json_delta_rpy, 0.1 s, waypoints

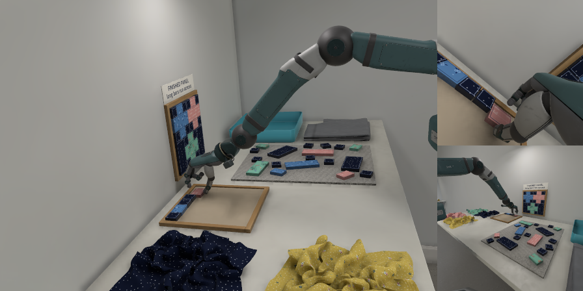R 771 -267 34, 26 -9 -96, 88 -38 28, 27, tips 15 18 125, 15 75 125, 6 44 74. Base. Camera 685 837 518, 0 -95 -30, -99 3 -10

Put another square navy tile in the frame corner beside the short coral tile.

{"arm": {"position": {"x": 6.8, "y": -2.3, "z": -0.3}, "rotation": {"roll": 0.2, "pitch": 0.2, "yaw": 0.0}, "thumb": {"thumb_x": -0.1, "thumb_y": 0.1, "thumb_z": 0.0}, "index": {"index_x": -0.1, "index_y": -0.1, "index_z": 0.0}, "middle": {"middle_x": -0.1, "middle_y": 0.2, "middle_z": 0.1}}, "base": {"forward": 0.0, "left": 0.0, "turn_left": -0.1}}
